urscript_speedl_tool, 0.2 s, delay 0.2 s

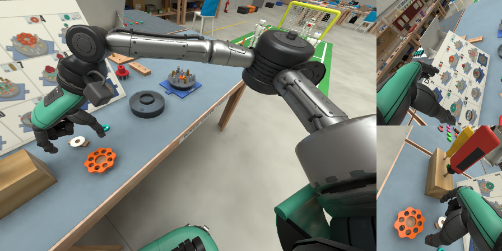R -225 297 184, 0 100 1, -85 1 -53, 55, tips 15 -1 124, 15 95 125, 6 43 74, -10 41 66, -22 39 59. L -410 54 177, -2 98 18, 9 18 -98, 96, tips 15 12 123, 21 -106 124, 4 -106 125, -13 -107 122, -28 -104 102. Base. Head -26 35. Camera 1167, 9 75 65, 99 -12 0

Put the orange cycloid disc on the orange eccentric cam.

speedl(in_tool([0.000, 0.000, 0.000, 0.00, 0.00, 0.00]), a=5) # right
rq_move(107) # right
set_thumb([0.000, 0.000, 0.000]) # right
set_index([0.000, 0.000, 0.000]) # right
set_middle([0.000, 0.000, 0.000]) # right
set_ring([0.000, 0.000, 0.000]) # right
set_little([0.000, 0.000, 0.000]) # right
speedl(in_tool([0.000, 0.000, 0.000, 0.00, 0.00, 0.00]), a=5) # left
rq_move(0) # left
set_thumb([0.000, 0.000, 0.000]) # left
set_index([0.000, 0.000, 0.000]) # left
set_middle([0.000, 0.000, 0.000]) # left
set_ring([0.000, 0.000, 0.000]) # left
set_little([0.000, 0.000, 0.000]) # left
set_base([0.021, -0.267, 0.54])
set_head([0.00, 0.00])
